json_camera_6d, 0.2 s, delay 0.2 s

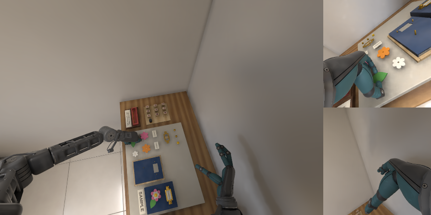R 185 195 531, -46 -50 73, 66 -75 -10, 96, tips 15 -12 123, 21 106 124, 4 106 125, -13 107 122. L -179 230 876, 0 50 87, -98 18 -11, 15, tips 17 -22 108, 18 -61 109, 6 -43 68, -10 -40 61. Base. Camera 901, 0 -50 -87
{"right": {"position": [0.185, 0.195, 0.531], "rotation": [-0.599, -0.436, -0.672, 0.659, -0.745, -0.103], "gripper": 0.096, "thumb": [0.015, -0.012, 0.123], "index": [0.021, 0.106, 0.124], "middle": [0.004, 0.106, 0.125], "ring": [-0.013, 0.107, 0.122]}, "left": {"position": [-0.179, 0.230, 0.876], "rotation": [0.208, 0.848, -0.488, -0.978, 0.179, -0.106], "gripper": 0.015, "thumb": [0.017, -0.022, 0.108], "index": [0.018, -0.061, 0.109], "middle": [0.006, -0.043, 0.068], "ring": [-0.010, -0.040, 0.061]}, "base": [0.000, 0.000, 0.000]}

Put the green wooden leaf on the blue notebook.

{"right": {"position": [0.185, 0.195, 0.531], "rotation": [-0.599, -0.436, -0.672, 0.659, -0.745, -0.103], "gripper": 0.096, "thumb": [0.015, -0.012, 0.123], "index": [0.021, 0.106, 0.124], "middle": [0.004, 0.106, 0.125], "ring": [-0.013, 0.107, 0.122]}, "left": {"position": [-0.178, 0.218, 0.848], "rotation": [0.208, 0.848, -0.488, -0.978, 0.179, -0.106], "gripper": 0.000, "thumb": [0.017, -0.024, 0.106], "index": [0.019, -0.055, 0.106], "middle": [0.006, -0.044, 0.064], "ring": [-0.010, -0.041, 0.058]}, "base": [0.000, 0.000, 0.000]}
